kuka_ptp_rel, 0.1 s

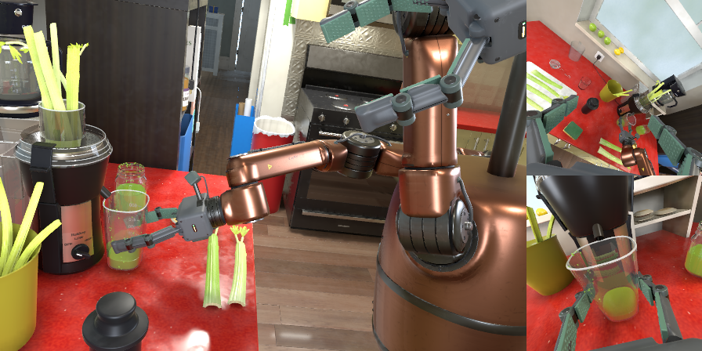R joints 113 -18 -73 42 -143 41 66, 572 541 73, 65 66 -38, 71 -71 0, 85. L joints 165 28 50 95 -109 -103 128, 124 586 512, 67 50 -55, 73 -54 40, 138. Torso joints 301. Camera -98 959 569, 57 -72 -39, -73 -66 15

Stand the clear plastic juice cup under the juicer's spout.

R: PTP_REL {A1 -0.10, A2 -0.11, A3 -0.01, A4 -0.20, A5 -0.19, A6 -0.20, A7 0.21}
R: GRIP(79.2)
